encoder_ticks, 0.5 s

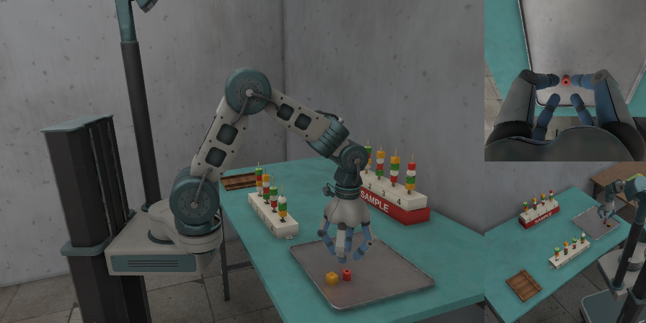R joints 51 -61 23 110 0 48 34, 527 -61 83, -1 0 -100, 92 -40 -1, 36, tips 0 -28 157, 27 0 157, 0 27 157, -27 0 157. Torso joints 573. Base. Camera 354 -828 574, -10 95 -29, 99 9 -6
2624,1357,2305,3301,2043,2589,2436,36,0,-28,157,27,0,157,0,27,157,-27,0,157,573,0,0,2048

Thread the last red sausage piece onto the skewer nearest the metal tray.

2625,1367,2346,3304,2047,2543,2425,36,0,-28,157,27,0,157,0,27,157,-27,0,158,573,0,0,2048
